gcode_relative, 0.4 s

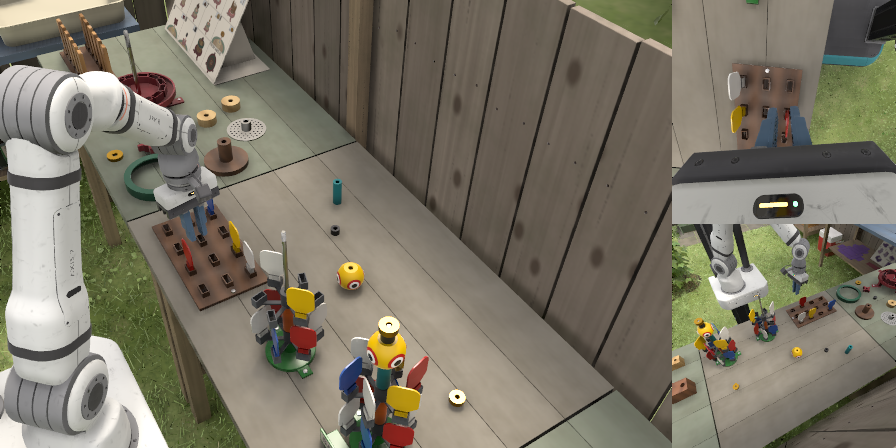R 387 285 1025, 2 -9 -100, -99 -15 -1, 15. Base. Camera 98 -665 1939, 40 61 -68, 84 -54 1

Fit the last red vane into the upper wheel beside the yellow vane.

G91 G1 X-9.0 Y41.5 Z-60.8 A3.9 B0.9 C-8.3 S15.3
